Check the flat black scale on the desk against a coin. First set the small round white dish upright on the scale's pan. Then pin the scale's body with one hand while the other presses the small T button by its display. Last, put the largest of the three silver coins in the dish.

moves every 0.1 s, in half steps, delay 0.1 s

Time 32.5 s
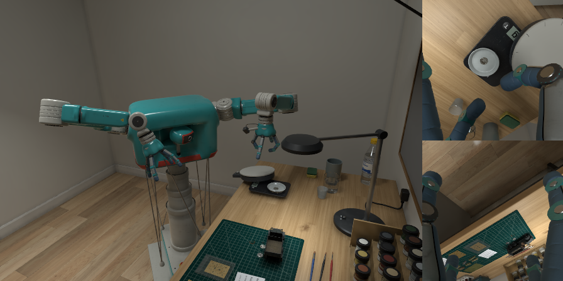C521 R450621491538592489589461477126t500428623i572500623m500572623r428500623e360557488 L554616516501600500412501548027t500520611i593500612m500479611r404500609e592581575

hold
hold
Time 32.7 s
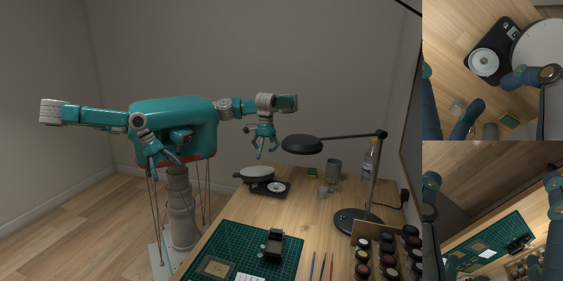C521 R450621491538592489589461477126t500428623i572500623m500572623r428500623e360557488 L554616516501600500412501548027t500520611i592500612m500479611r404500609e592581575

Li502500498
Li502500498
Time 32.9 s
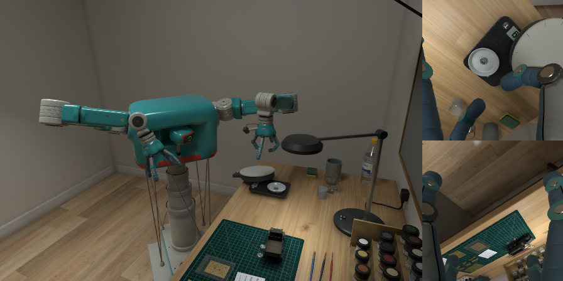C521 R450621491538592489589461477126t500427623i572500623m500572623r428500623e360557488 L554616516501600500412501548027t500520611i592500612m500479611r404500609e592581575

Li502500498
hold
hold
Li504500497
hold
hold
Li503500497
Li503500497
Li503500497
Li502500498
hold
hold
Li502500498
Li504500496
done
